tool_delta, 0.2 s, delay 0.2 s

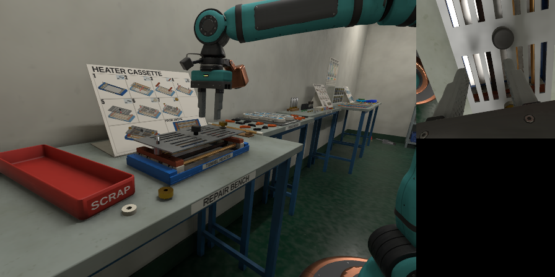R 7 84 603, 0 100 -1, -80 0 60, 44. Camera 217, 1 25 97, 100 -3 0

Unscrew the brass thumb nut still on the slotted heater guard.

R391521496500499549500
